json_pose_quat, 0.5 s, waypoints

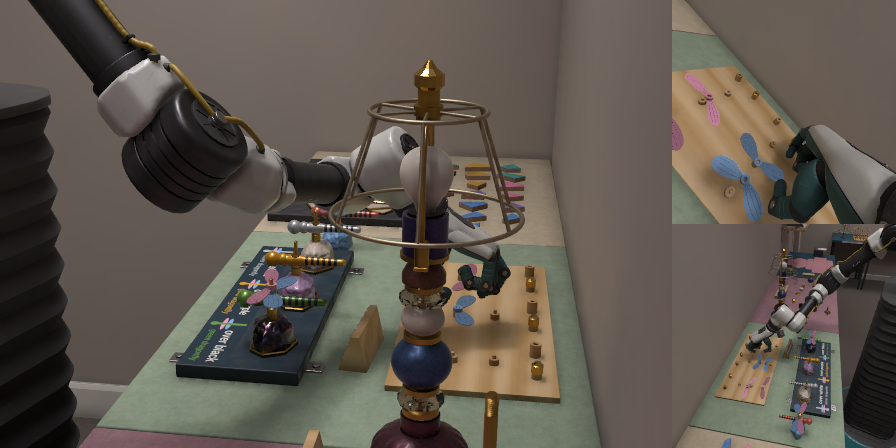R 358 -598 44, 0 0 -100, 51 -86 0, 20, tips 17 23 106, 17 71 107, 7 43 74, -10 40 67, -22 39 60. Base. Camera -776 -941 526, 86 40 -30, 42 -91 0
{"arm": {"position": [0.358, -0.598, 0.044], "rotation": [0.000, -0.964, -0.267, 0.001], "gripper": 0.020, "thumb": [0.017, 0.023, 0.106], "index": [0.017, 0.071, 0.107], "middle": [0.007, 0.043, 0.074], "ring": [-0.010, 0.040, 0.067], "little": [-0.022, 0.039, 0.060]}, "base": [0.000, 0.000, 0.000]}

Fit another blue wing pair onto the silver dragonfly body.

{"arm": {"position": [0.358, -0.600, 0.011], "rotation": [-0.001, -0.963, -0.271, 0.002], "index": [0.016, 0.071, 0.107], "middle": [0.007, 0.044, 0.073]}}
